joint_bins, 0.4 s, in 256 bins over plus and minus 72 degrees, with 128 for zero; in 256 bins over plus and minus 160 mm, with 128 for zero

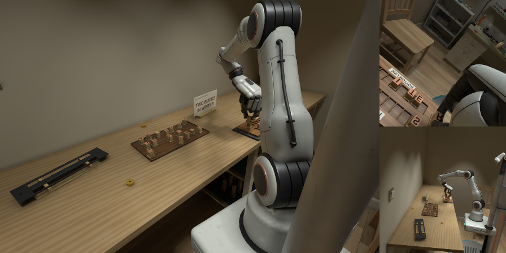R joints 28 25 88 -65 118 100, 443 -329 890, -1 0 -100, -96 -26 1, 4, tips 22 49 176, 22 83 178, 10 64 89, -14 61 79, -31 59 72. Torso joints 376. Base. Camera -101 355 1264, 75 -48 -46, -54 -84 -2

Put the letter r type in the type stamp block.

136 130 126 129 128 131 0 128 125 129 127 131 130 128 128 128 128 128 128 128 128 128 128 128 128 128
